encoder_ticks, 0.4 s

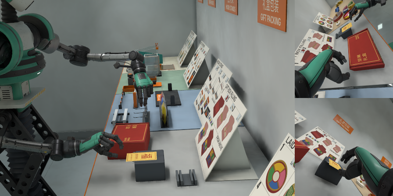R joints -25 26 -15 103 55 27 -35, 431 -220 106, 83 5 -55, 55 4 83, 26, tips 15 26 125, 24 67 126, 7 68 125, -10 40 66, -21 39 60. L joints 43 48 -46 88 87 -66 -48, 493 194 172, 0 0 -100, -33 94 0, 36, tips 15 -21 124, 23 -72 125, 7 -72 126, -10 -40 66, -21 -39 60. Torso joints 405. Base. Camera 676 -1645 697, -8 96 -26, 100 7 -6
1768,2349,1879,3219,2671,2359,1646,26,15,26,125,24,67,126,7,68,125,-10,40,66,-21,39,60,2533,2595,1520,3047,3039,1292,1497,36,15,-21,124,23,-72,125,7,-72,126,-10,-40,66,-21,-39,60,405,0,0,2048

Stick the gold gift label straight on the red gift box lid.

1843,2345,1837,3121,2648,2386,1688,26,15,27,125,24,67,126,7,68,125,-10,40,65,-21,40,59,2533,2595,1520,3047,3039,1292,1496,36,15,-22,124,23,-72,125,7,-72,125,-10,-40,66,-21,-39,60,405,0,0,2048
